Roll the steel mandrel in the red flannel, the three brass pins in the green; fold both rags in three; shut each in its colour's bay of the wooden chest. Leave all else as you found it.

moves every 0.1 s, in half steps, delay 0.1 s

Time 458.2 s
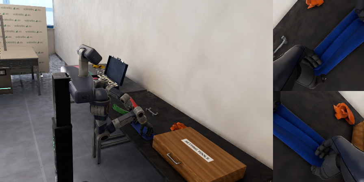C520 R532726627488599495583513554028t515525624i521568625m504569625r487569622l473571609e454708591 L511725671488599494405486471028t515474624i521432626m504432626r488431622l472430609e434660720

R480498490 L478500489
R482498490 L484498491e497494503
R485494492 L488494492
R490490494 L490488494
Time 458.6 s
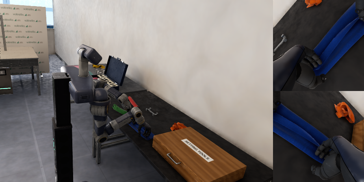C520 R528725625488599495583513554028t515525624i521568625m504569625r487569622l473571609e452709588 L507725670488599494405486471028t515474624i521432626m504432626r488431622l472430609e433660721

R491482495 L490482494
R491478495 L491478495
R496478496 L494478498
R497484497 L497482497
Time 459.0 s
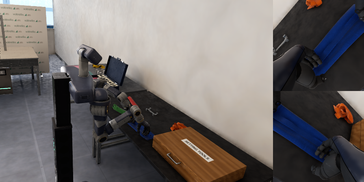C520 R527721625488599495583513554028t515525624i521568625m504569625r487569622l473571609e452708589 L505721669488599494405486471028t515474624i521432626m504432626r488431622l472430609e432658721

R499492499
hold
hold
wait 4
R508498497 L502498504501496499500
